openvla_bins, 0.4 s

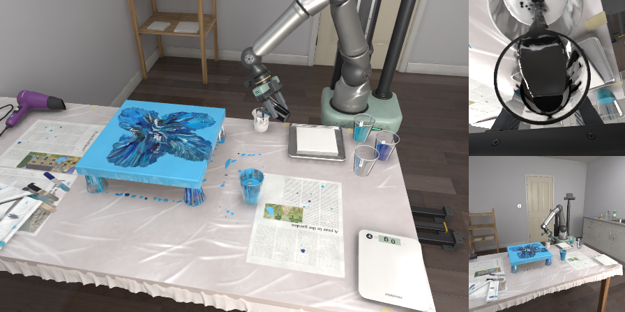R 171 -171 1381, 49 85 22, 62 -51 59, 56. Base. Camera 883, -1 -76 -65

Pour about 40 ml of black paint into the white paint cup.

128 128 128 128 128 128 119 128 128 128
